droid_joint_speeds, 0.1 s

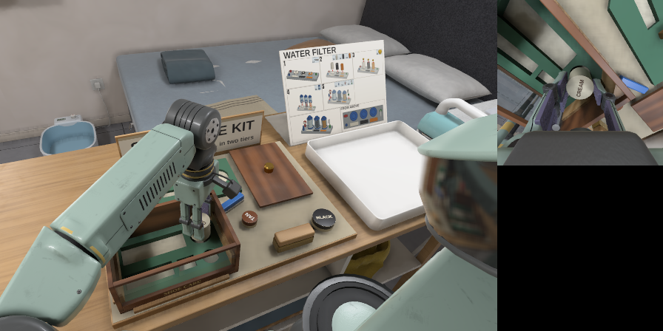R joints -67 105 69 125 66 97 85, 585 5 931, 1 -1 -100, 54 -84 1, 42. Torso joints 590. Base. Camera 201 199 1458, 59 -48 -65, -59 -81 6

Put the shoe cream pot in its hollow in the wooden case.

[0.00, -0.03, 0.05, 0.03, 0.05, -0.04, -0.01, 0.71, 0.000, 0.000, 0.000, 0.00]
